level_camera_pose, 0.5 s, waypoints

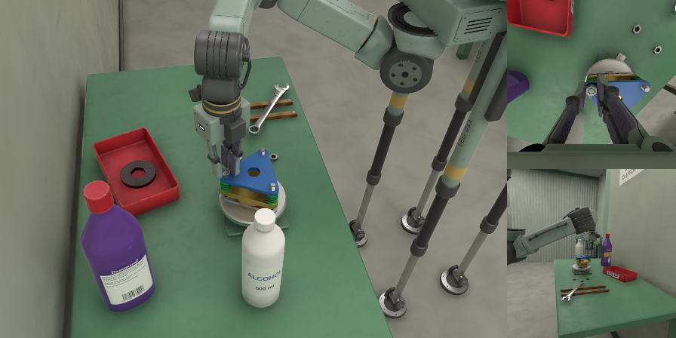R -43 674 636, 0 100 0, 78 0 63, 17. Base. Camera 816, 1 73 68, 100 -2 0
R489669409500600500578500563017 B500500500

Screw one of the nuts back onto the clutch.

R490668409500600500599500514012
